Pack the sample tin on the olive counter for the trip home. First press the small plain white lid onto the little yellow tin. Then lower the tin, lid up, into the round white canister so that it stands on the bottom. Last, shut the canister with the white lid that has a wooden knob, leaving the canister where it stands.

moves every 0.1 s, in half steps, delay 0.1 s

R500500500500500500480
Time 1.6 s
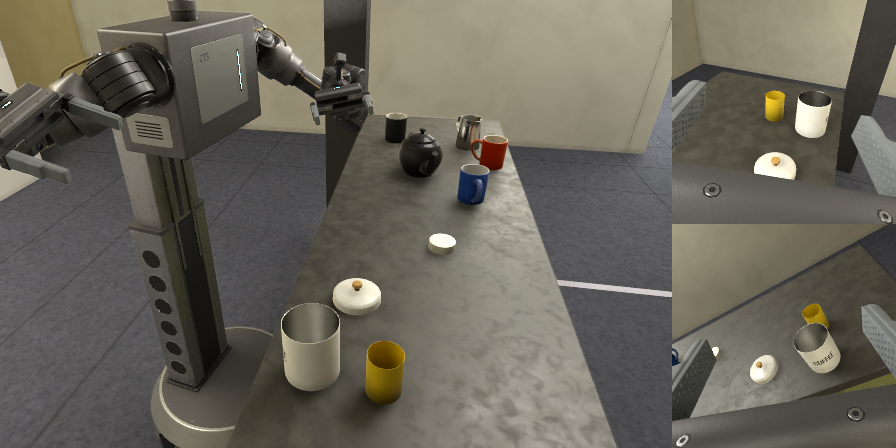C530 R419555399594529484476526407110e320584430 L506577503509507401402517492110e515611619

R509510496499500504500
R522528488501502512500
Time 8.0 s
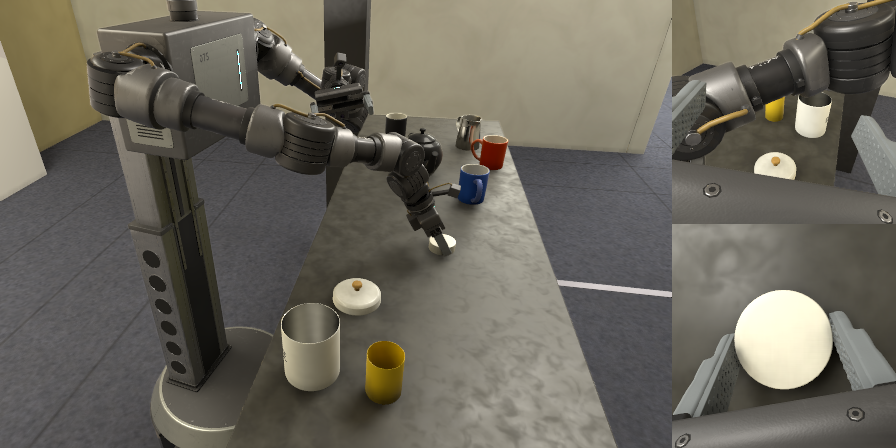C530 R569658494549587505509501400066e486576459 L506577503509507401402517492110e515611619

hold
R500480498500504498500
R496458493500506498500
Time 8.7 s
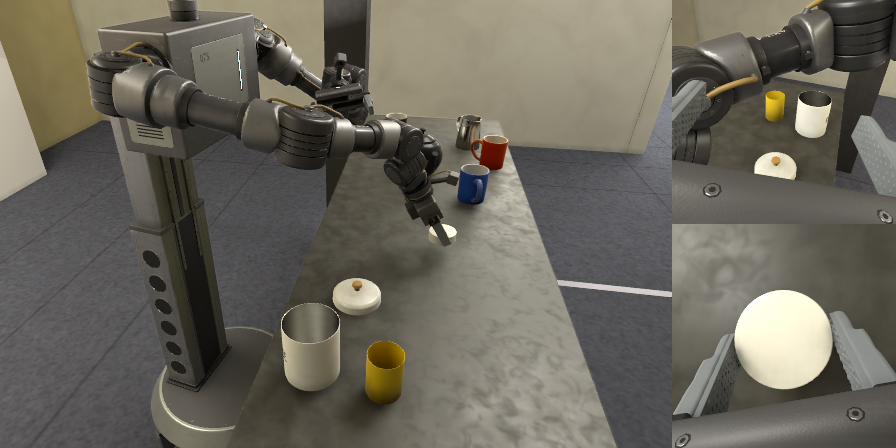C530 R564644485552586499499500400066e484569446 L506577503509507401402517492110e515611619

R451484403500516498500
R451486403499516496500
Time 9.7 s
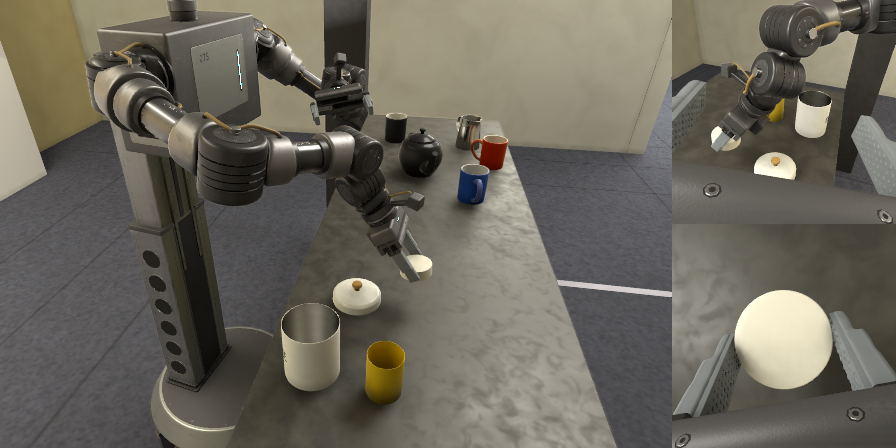C530 R539637435555581481468499405066e457565407 L506577502509507401402517492110e515611619

R451488403499520496500
R450488401499520494500
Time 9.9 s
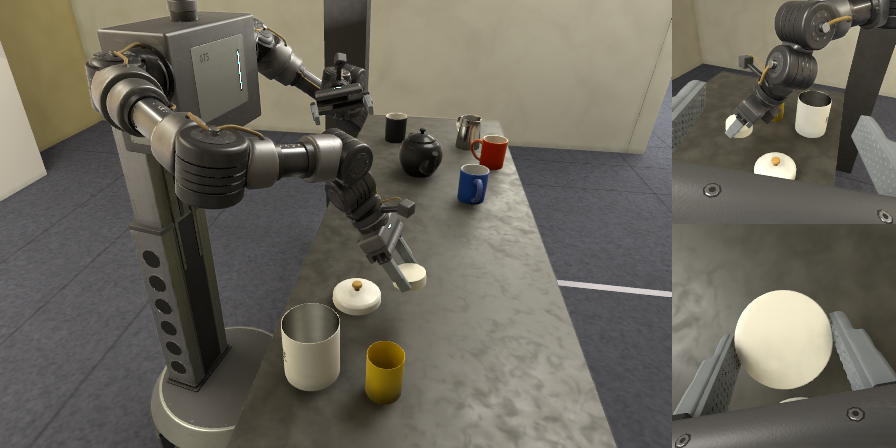C530 R533636425555581477462499408066e450564401 L506577503509507401402517492110e515611619

R449486404499520494500
R449486404499520494500
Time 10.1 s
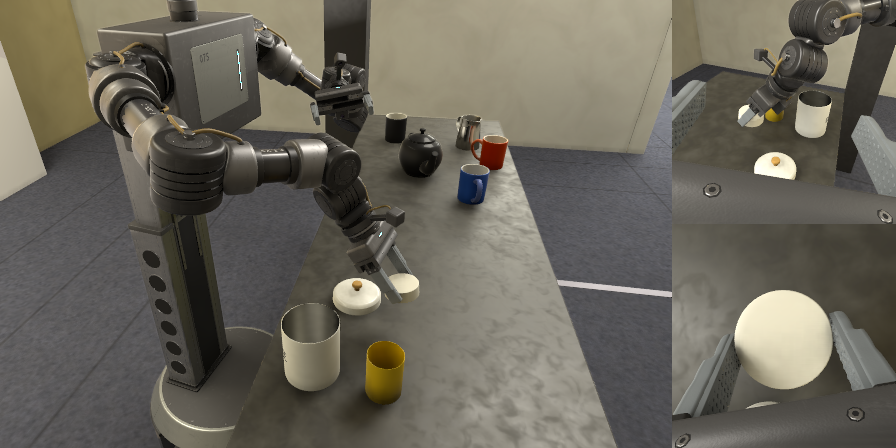C530 R529635417555579474457500410066e443564397 L506577503509507401402517492110e515611619

R451486405497520497500
R452488407497518497500e436484469
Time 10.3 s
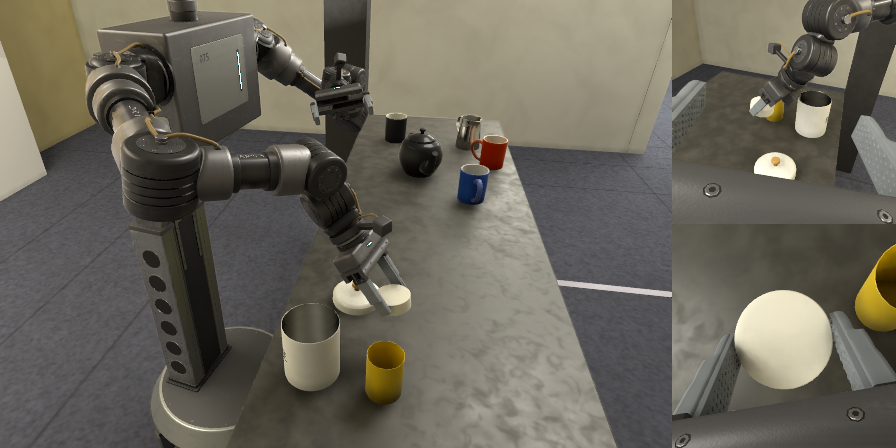C530 R523633405554578468449500414066e436563393 L506577502509507401402517492110e515611619

R457488418499516496500e443486477
R464490433499514496500
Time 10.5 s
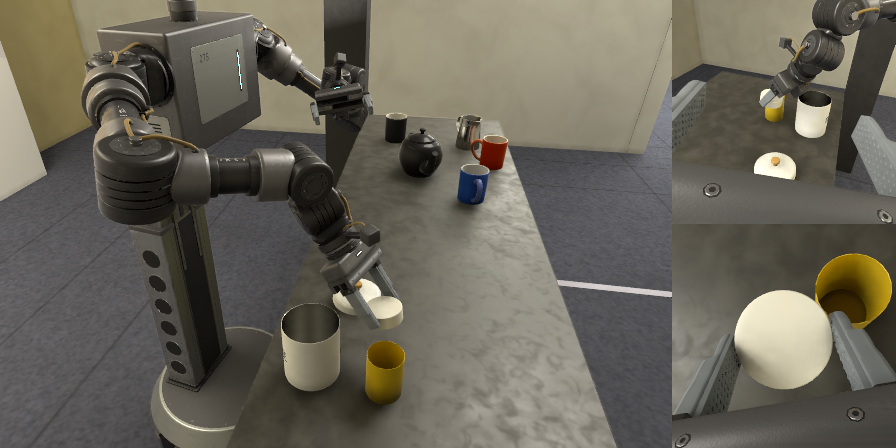C530 R519632398553577465445500417066e429561390 L506577503509507401402517492110e515611619

R477494456
R487496474500504498500
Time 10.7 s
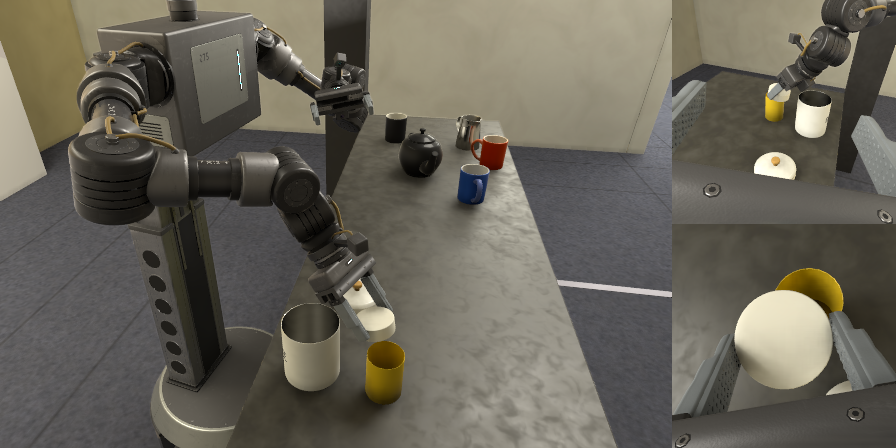C530 R516631391552577463441501419066e425561389 L506577502509507401402517492110e515611619

hold
R500498498500502500500
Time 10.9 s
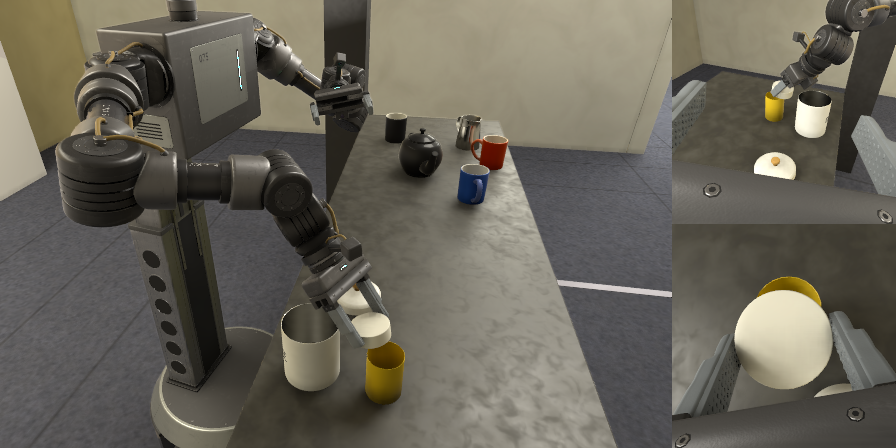C530 R514631389552576462440501420066e424561388 L506577502509507401402517492110e515611619

hold
hold
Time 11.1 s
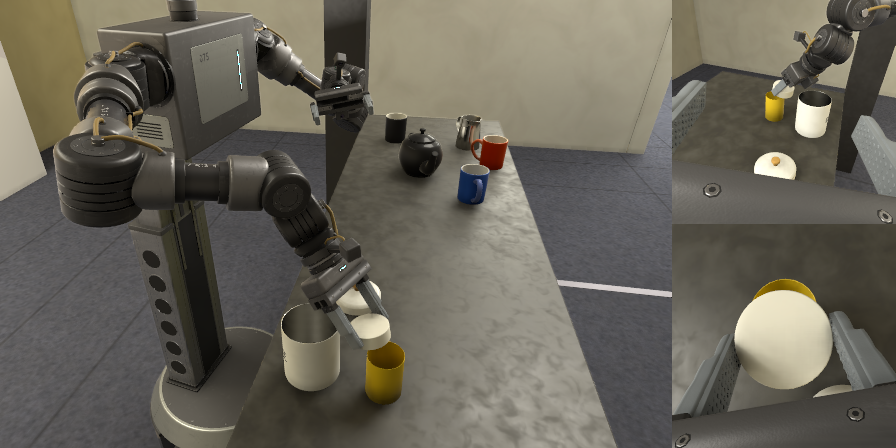C530 R515631389552576462440501420066e424561388 L506577503509507401402517492110e515611619

R511506493
R519514487
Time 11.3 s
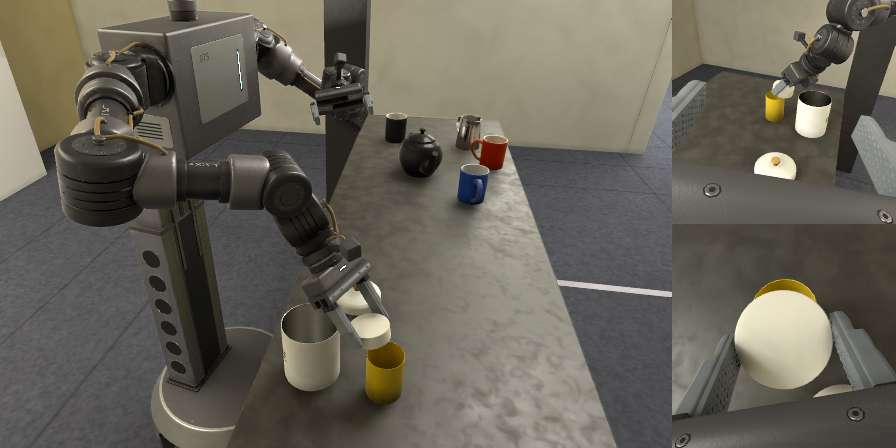C530 R515631389552576462440501420066e425561389 L506577503509507401402517492110e515611619

R525520483
R523520486
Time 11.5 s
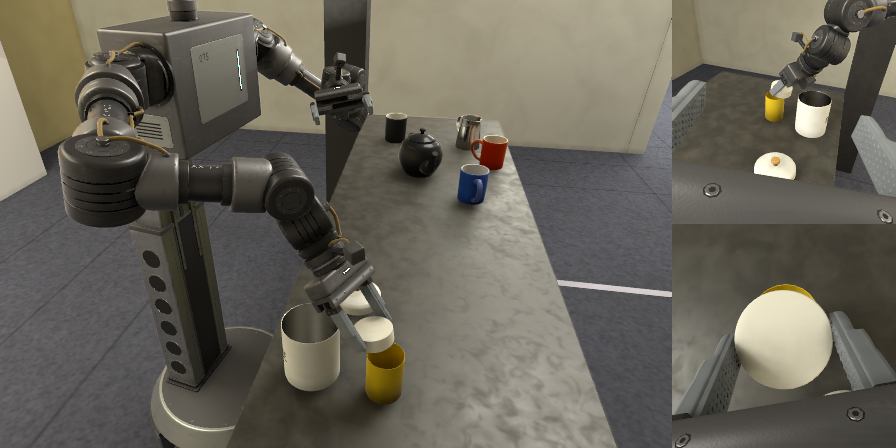C530 R518633387552577462440501420066e426562389 L506577503509507401402517492110e515611619

R516518490
R507514496
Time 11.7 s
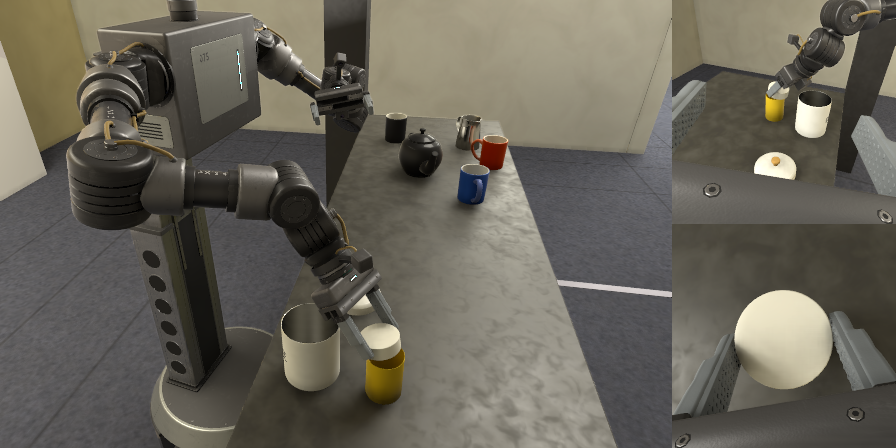C530 R520635386552577462440501420066e428564390 L506577502509507401402517492110e515611619

R503508497
R505504497
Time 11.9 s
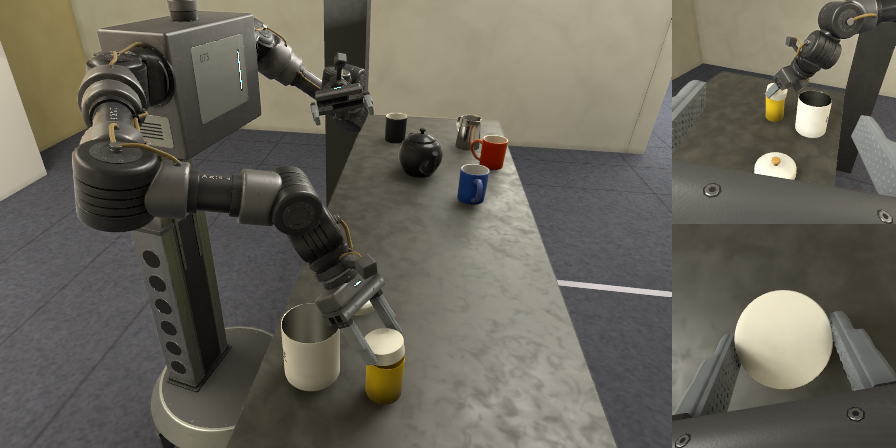C530 R520636385552577462440501420066e428564390 L506577502509507401402517492110e515611619

R505502495500500502500
R505502497503500505500
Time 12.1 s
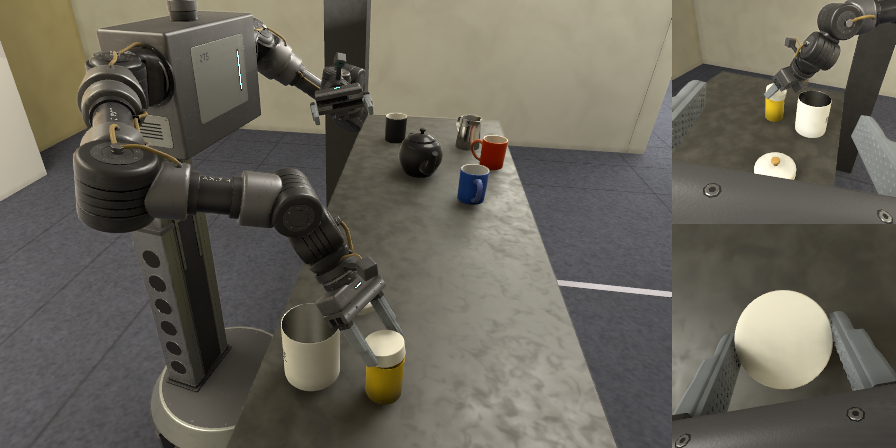C530 R521637385551577462440501420066e429564390 L506577503509507401402517492110e515611619

R505502497506500509500
R503502497509500512500
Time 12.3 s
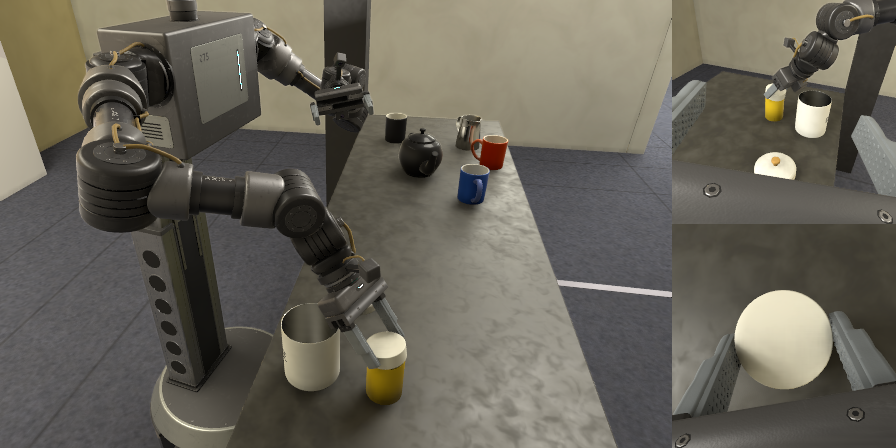C530 R521637384549579464440501420066e430564391 L506577502509507401402517492110e515611619

R502504500510500514500
R502504500510500516500
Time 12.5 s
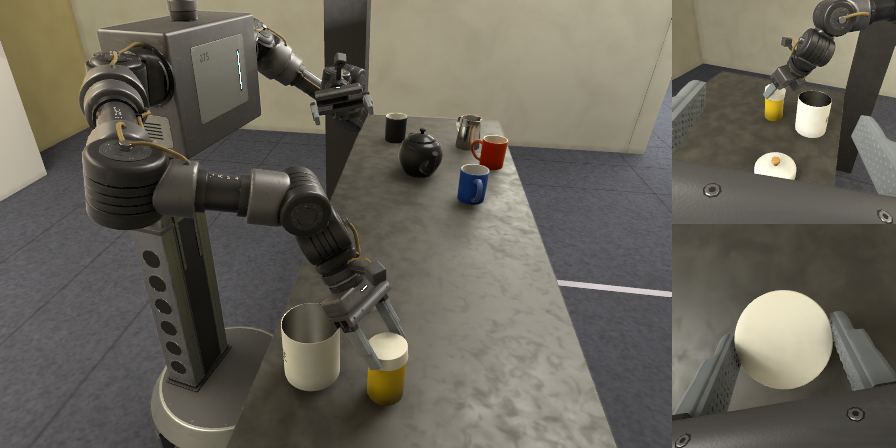C530 R521637384546582466440501420066e433563392 L506577503509507401402517492110e515611619

R502506500509500512500
R500510500506500509500
